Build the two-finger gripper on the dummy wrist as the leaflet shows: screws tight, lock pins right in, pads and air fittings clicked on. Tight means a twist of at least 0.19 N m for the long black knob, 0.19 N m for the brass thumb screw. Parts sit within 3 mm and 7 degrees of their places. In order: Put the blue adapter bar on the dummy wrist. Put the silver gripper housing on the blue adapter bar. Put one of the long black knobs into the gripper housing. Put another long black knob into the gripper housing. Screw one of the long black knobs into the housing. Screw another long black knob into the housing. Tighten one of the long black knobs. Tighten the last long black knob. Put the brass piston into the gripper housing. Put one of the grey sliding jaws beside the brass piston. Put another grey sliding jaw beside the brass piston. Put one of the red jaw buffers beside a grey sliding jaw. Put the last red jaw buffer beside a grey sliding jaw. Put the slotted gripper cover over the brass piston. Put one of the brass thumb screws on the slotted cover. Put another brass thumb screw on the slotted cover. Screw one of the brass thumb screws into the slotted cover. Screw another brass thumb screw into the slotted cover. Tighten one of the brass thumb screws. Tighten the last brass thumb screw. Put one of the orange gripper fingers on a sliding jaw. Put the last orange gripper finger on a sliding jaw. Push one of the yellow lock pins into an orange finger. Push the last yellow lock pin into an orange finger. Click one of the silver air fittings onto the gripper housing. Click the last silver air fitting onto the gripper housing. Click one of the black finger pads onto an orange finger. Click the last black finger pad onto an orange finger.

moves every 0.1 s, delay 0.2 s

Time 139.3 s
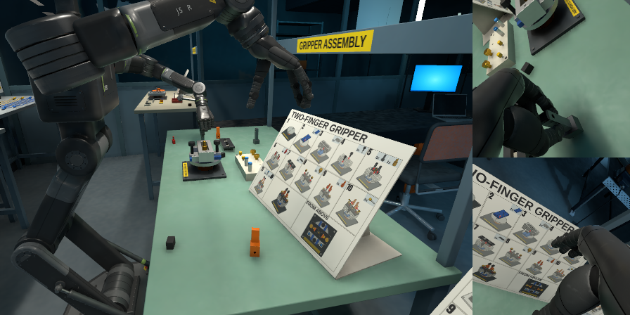C522 R524530401500600500598500521096t515488623i521606624m504606625r487607622l472604602e437505355 L459596572500600500468500595001t515465623i516442625m507456568r490460560l479460554e385518612

L499475500m500500497r500499498l500499498
L500482500
hold
Lt502486495i503515494m500499499r499499499l500499499
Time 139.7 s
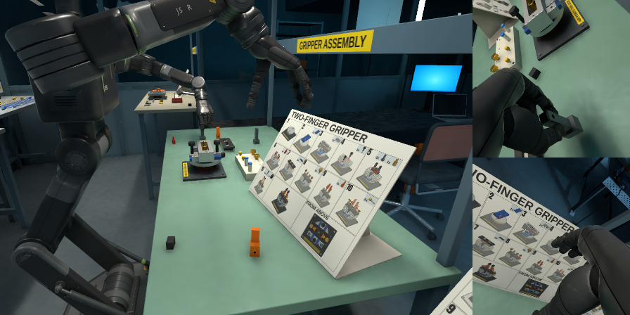C522 R524529401500600500598500521096t515488623i521606624m504606625r487607622l472604602e437505355 L459588572500600500468500595001t515465624i516442625m507456564r490459558l479459552e383515613

hold
L499498500
L499492498500498500500
L500481496501495500500
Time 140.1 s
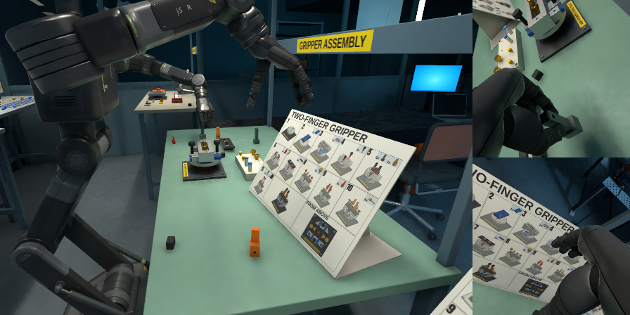C522 R524530401500600500598500521096t515488623i521606624m504606625r487607622l472604602e437505355 L459587572500600500468500595002t516465624i517442625m507455562r490458556l478458551e383515613

L501470487501488501500
L503464475502479501500
L505465463503473501500e500485501
L507472455503471501500
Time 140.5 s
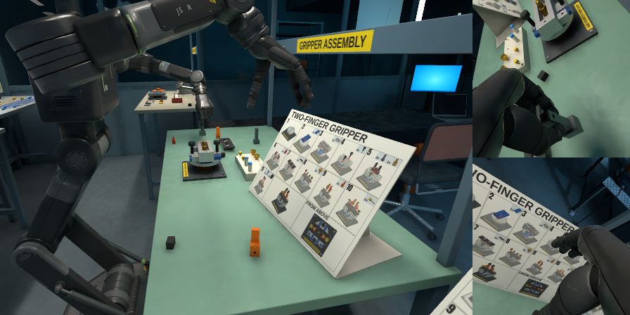C522 R524530401500600500598500521096t515488623i521606624m504606625r487607622l472604602e437505355 L459581570499600501461499592002t516465624i517442625m507455562r490458556l478458551e381513613

L507480451502471502500
L508486449501471502500
L508490450501471503500
Re501500500 L509492447501470503500e551499482
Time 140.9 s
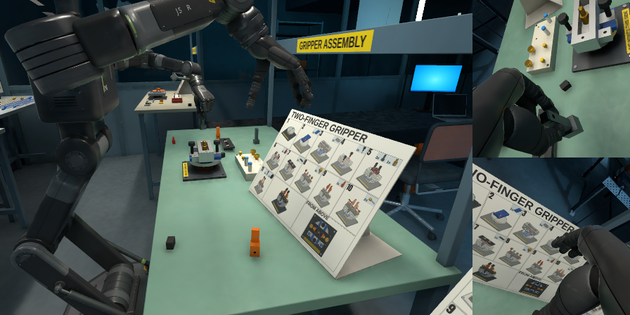C522 R524529401500600500598500521096t515488623i521606624m504606625r487607622l472604602e437505355 L462570554497600504430495571002t516465624i517442625m507455562r490458556l478458551e384508613

L510492444501467503500
L510493441501466502500
L510494441501466502500
L509497444500468502500
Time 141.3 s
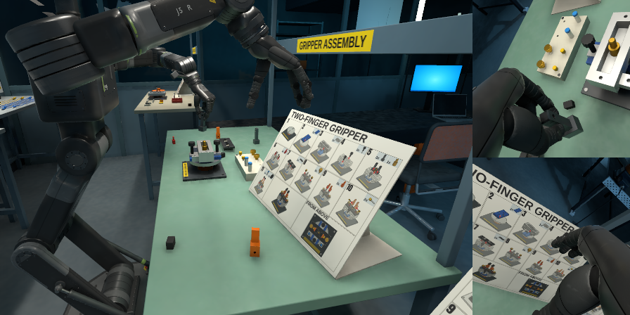C522 R524529401500600500598500521096t515488623i521606624m504606625r487607622l472604602e438505355 L466567534491600503408490538002t516465624i517442625m507455562r490458556l478458551e403507606

L508500448500470502500e558499444
L505507460500476502500e543502450
Re499496500 L503512472500484502500
L501510486500491501500
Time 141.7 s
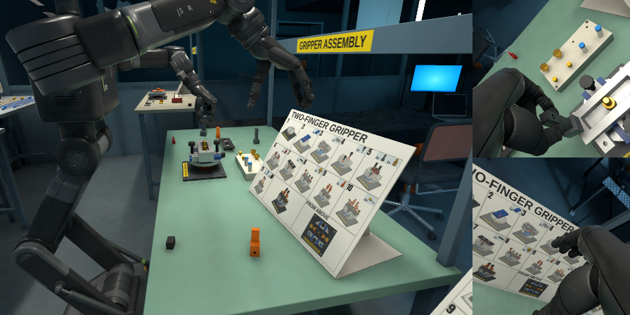C522 R524530400500600500598500521096t515488623i521606624m504606625r487607622l472604602e438505355 L470566511487599499401487496002t516465624i517442625m507455562r490458556l478458551e429507587

Lt503485495i502514495r500499500
L499499501
hold
hold
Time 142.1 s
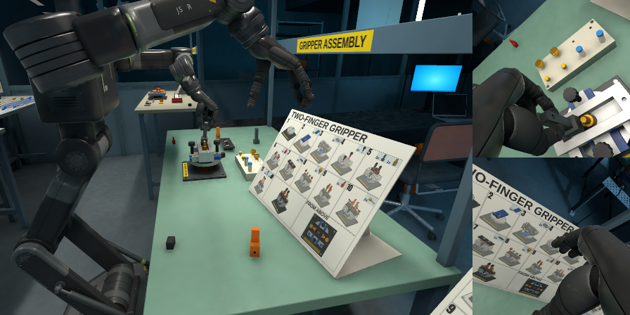C522 R524530401500600500598500521096t515488623i521606624m504606625r487607622l472604602e437504355 L472570503486599497403486480002t516465624i517442625m507455562r490458556l478458551e437509577

L499499500501499500500
L498499501502498500500
L498500501
L498501502
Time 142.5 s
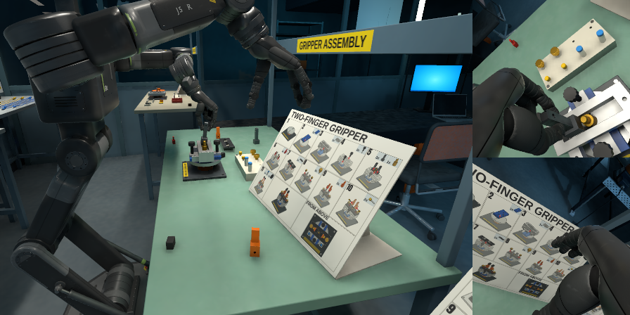C522 R524530401500600500598500521096t515488623i521606624m504606625r487607622l472604602e437504355 L472570503486599498403486480002t516465624i517441625m507455562r490457556l478458551e437509577

L499502501501500500500
L499502501
L499501501
L499500501
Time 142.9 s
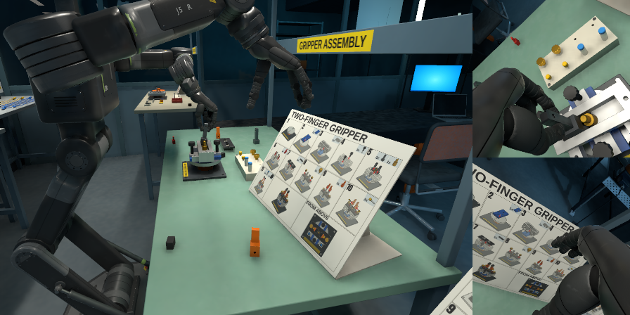C522 R524530401500600500598500521096t515488623i521606624m504606625r487607622l472604602e437504355 L471571504486599499403486478002t516465624i517441625m507455562r490457556l478458551e438509576

L500499501
L501499501500500499500
L499500501500500497500
L497502500500500495500
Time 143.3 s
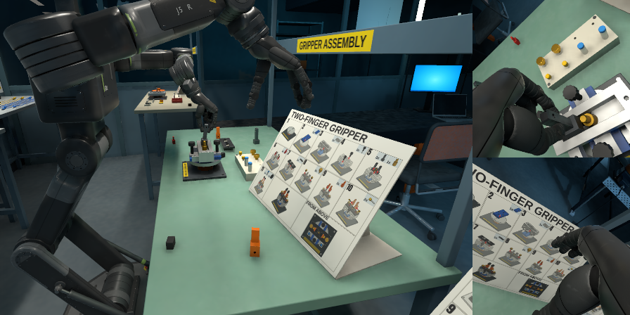C522 R524530401500600500598500521096t515488623i521606624m504606625r487607622l472604602e437504355 L472572504486599500403486478002t516465624i517441625m507455562r490457556l478458551e438510576

hold
hold
L499498501
hold
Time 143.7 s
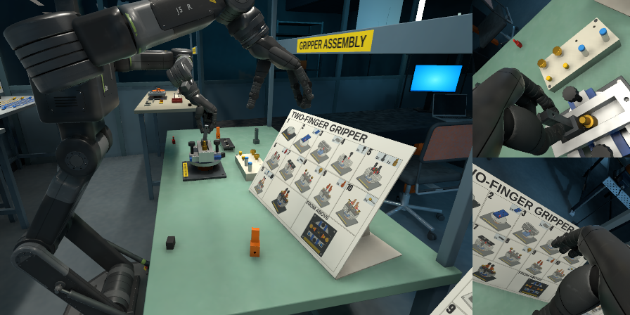C522 R524530401500600500598500521096t515488623i521606624m504606625r487607622l472604602e437504355 L472573503490600500403490478002t517465624i517441625m507455562r490457556l478458551e438510576

hold
hold
hold
L498498502
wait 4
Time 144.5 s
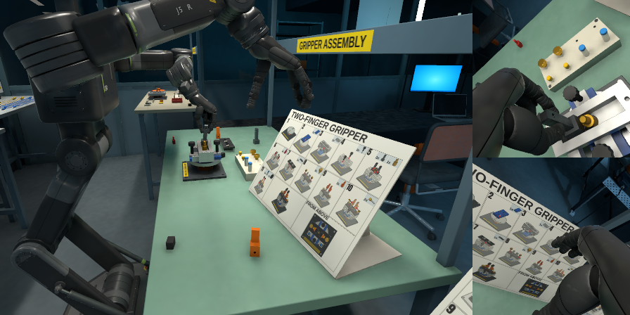C522 R524530401500600500598500521096t515488623i521606624m504606625r487607622l472604602e437504355 L471572504490600500403490478002t517465624i517441625m507455562r490457556l478458551e438510576

L495501500502500494500t503486495i501515494
L491503500503500489500
L490506499502500489500
L493507500501500492500
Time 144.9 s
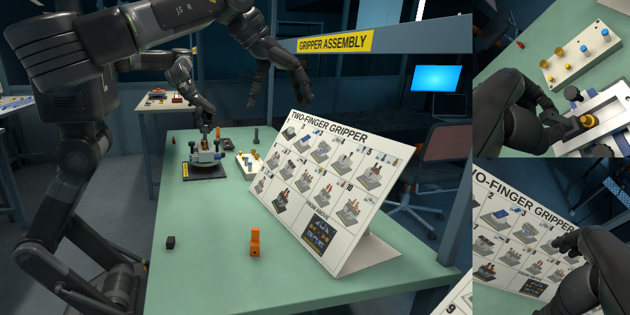C522 R524530401500600500598500521096t515488623i521606624m504606625r487607622l472604602e437504355 L471573504495600502402495478002t517465624i517441625m507455562r490457556l478458551e438510576

L497507499
L498505499
L499503499
hold
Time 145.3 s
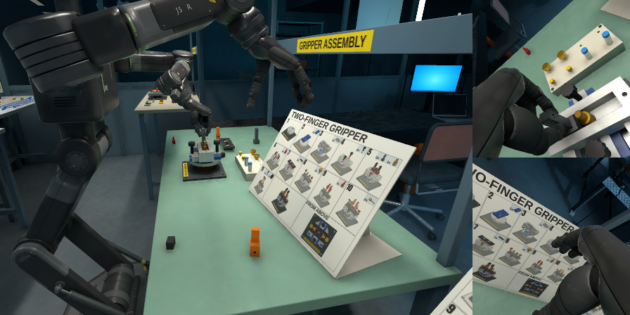C522 R524530401500600500598500521096t515488623i521606624m504606625r487607622l472604602e437504355 L469576503504600503402505478002t517465624i516441625m507455562r490457556l478458551e439513574

hold
hold
L498500501500501500500t501493498i501508498
Lt501500500i500501500
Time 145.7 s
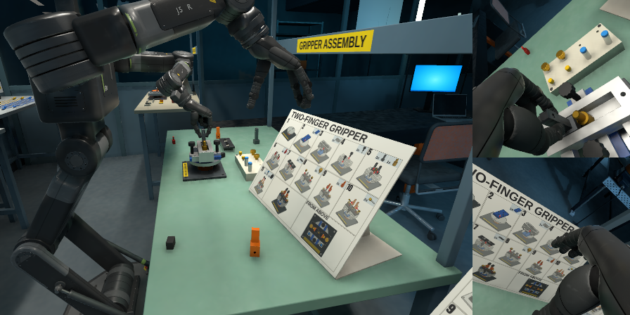C522 R524530401500600500598500521096t515488623i521606624m504606625r487607622l472604602e437504355 L469577503504600503402504478001t516465624i516441625m507455562r490457556l478458551e439514574

Lt500501500i500499500
Lt500502500i500499500
Lt500502500i500498500
L499498501t501503500
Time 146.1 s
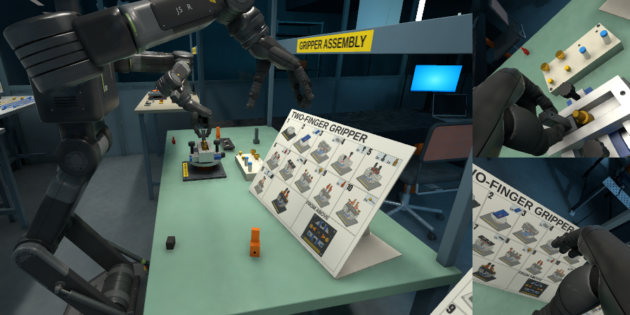C522 R524530401500600500598500521096t515488623i521606624m504606625r487607622l472604602e437504355 L469577503504600503402504479004t516466624i516439625m507455562r490457556l478458551e439514574

L499492501t501504500i500497499
L499484501t500503500e500488501
Re500501500 L499476501m500500501r500500501l500500501e500483500
L499473501t499502500i500498500m500501506r500502504l500502504
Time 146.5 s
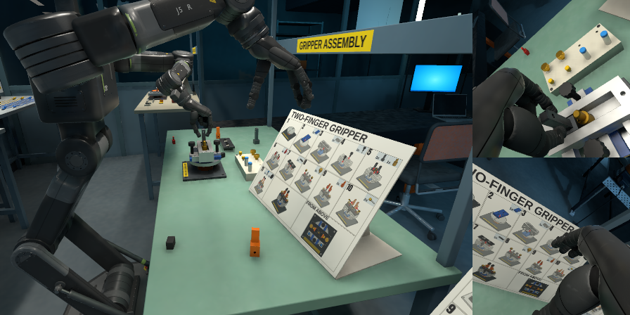C522 R524530401500600500598500521096t515488623i521606624m504606625r487607622l472604602e437504355 L469575503504600503402504479009t517470624i516437625m507455562r490457556l478458551e439513574

L499475501i500498501m499500507r500501503l500501503
L499477500t499502501m499500506r500502506l501501504
L499485501m499499504r500500504
L499494501m500500502r500500504l501502504
